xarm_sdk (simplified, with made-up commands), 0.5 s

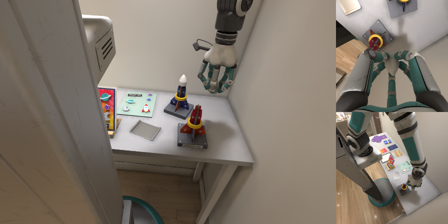R 270 -414 1071, 0 -4 -100, -18 -98 4, 29, tips 0 -23 146, 21 -7 146, 14 17 147, -13 18 147, -22 -7 147. Base. Camera -218 -194 1333, 78 -10 -61, -7 -99 7
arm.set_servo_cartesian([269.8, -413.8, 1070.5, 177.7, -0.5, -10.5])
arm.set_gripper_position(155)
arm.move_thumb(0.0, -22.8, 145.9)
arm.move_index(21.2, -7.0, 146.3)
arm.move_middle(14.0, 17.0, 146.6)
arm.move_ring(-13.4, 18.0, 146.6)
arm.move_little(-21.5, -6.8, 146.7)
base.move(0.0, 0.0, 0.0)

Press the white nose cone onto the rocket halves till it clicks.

arm.set_servo_cartesian([233.0, -360.8, 1043.5, 180.4, 0.0, -10.5])
arm.set_gripper_position(74)
arm.move_thumb(0.0, -8.9, 138.4)
arm.move_index(2.2, 1.0, 134.4)
arm.move_middle(-1.0, 0.0, 133.6)
arm.move_ring(0.6, 1.0, 134.6)
arm.move_little(-0.5, -0.8, 134.7)
base.move(0.0, -0.1, 0.0)
